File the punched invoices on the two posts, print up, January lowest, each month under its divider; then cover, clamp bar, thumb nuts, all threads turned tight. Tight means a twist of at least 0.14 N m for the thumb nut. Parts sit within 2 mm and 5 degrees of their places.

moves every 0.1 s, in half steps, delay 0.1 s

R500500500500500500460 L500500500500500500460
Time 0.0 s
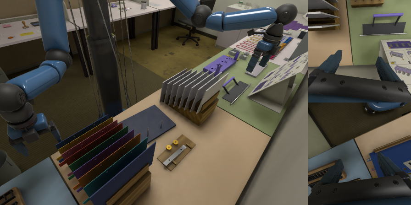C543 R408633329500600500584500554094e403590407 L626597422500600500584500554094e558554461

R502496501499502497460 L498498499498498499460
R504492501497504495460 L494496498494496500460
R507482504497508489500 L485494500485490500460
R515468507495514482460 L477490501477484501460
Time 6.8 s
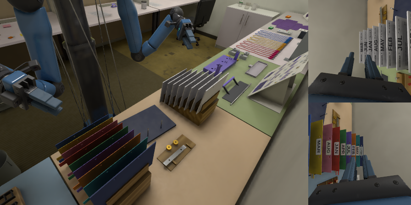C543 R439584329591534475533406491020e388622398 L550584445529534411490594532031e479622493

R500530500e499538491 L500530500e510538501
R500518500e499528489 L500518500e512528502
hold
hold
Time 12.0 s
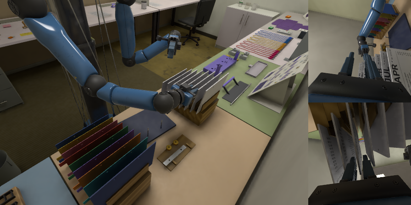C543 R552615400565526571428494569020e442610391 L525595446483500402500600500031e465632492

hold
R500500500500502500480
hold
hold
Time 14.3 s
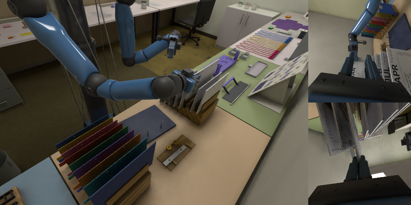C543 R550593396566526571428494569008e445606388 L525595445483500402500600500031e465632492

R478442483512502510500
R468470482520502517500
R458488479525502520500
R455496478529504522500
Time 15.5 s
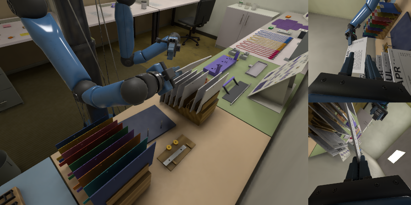C543 R525581381561517577450432555008e434610379 L524596442482495402502600495031e462632492

R458512479526504523500 L478520424467498486500
R465512483528504523500 L477520426467500486500
R480512490528504523500 L480516442474500488500
R491512495526504523500 L486512458482498490500
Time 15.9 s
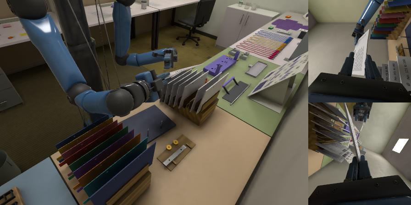C543 R515584376561512579468413537008e428614379 L518601424480472406514594469031e453631495

R497508501518502516500 L493506477489498495500
R499504502510500509500
R500500500505500504500
R500498500
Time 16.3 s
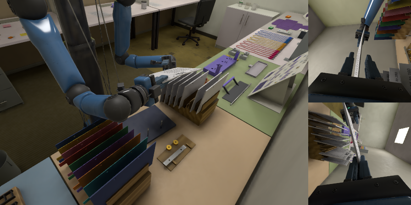C543 R515586376561509579479406528008e427615379 L517602420480467408518591463031e453631496

hold
L500500500
L499500497
L497496489
L493490477498502499500
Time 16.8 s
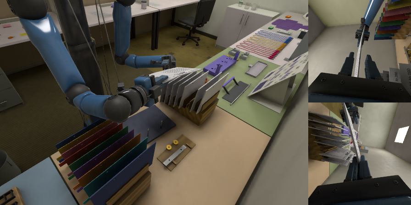C543 R515586376561509579479406527008e427615379 L517602419480467408518591463031e453631496

L490484453497502501500
L487478435
L487482446
L492490466
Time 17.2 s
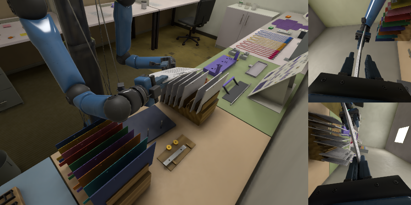C543 R515586376561509579479406527008e427615379 L515599410479466408517591462031e456631496

L497494484
hold
L499500502498500499500
L499500502498500499468
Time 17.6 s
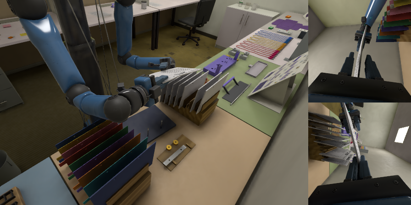C543 R515586376561509579479406527008e427615379 L514597405479466408517591462031e457631496

hold
hold
hold
hold
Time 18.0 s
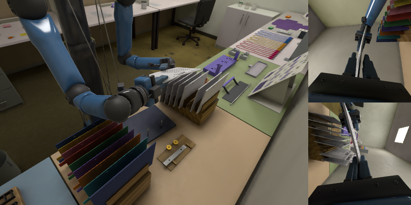C543 R515586376561509579479406527008e427615379 L514597405479465409517591461013e457631496

hold
R500500500500500500518
hold
hold
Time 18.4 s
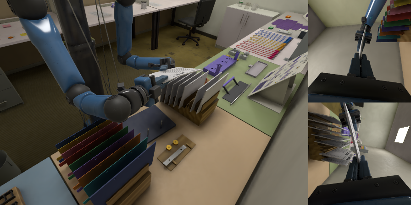C543 R515586376561509579479406527008e427615379 L514597405479465409517591461008e457631496

hold
hold
hold
R498498499
R492496487
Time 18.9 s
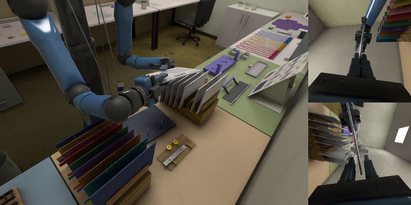C543 R515586376561509579479406527026e427615379 L514597405479465409517591462008e457631496

R484492472
R476486451
R471484439 L495502503502500501500
R476488455 L486508512505500504500
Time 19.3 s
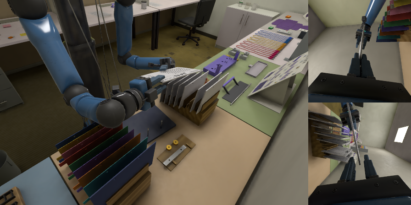C543 R511584368561509579479406527026e426613376 L514597405479465408517591462008e457631496

R489496482 L474516523511500505500
L461522524520498508500
R499498502 L452524514527498513500
R499504502498504506500 L442522486531498516500
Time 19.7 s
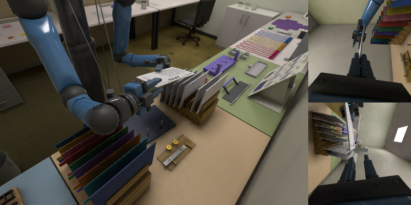C543 R509583363561509579479406527026e426611372 L507602409482476405512596474008e449630500

R498514499496508511500 L437522460531498514500
R498524499496512520500 L436534449528500511500
R497532501494514525500 L440554450522500511500
R497534503491516529500 L449574461513498506500
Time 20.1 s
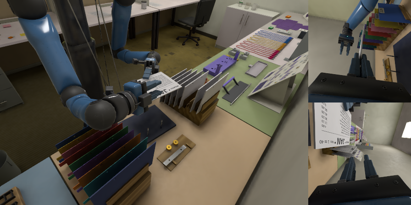C543 R509587363565518574492405531026e425612373 L494609400485496401502600496008e444628509

R497534503491516529500 L461590477506500502500
R494536505493516529500 L475596494
R493536502492518531500 L484596503
R494536500491518531500 L490580505
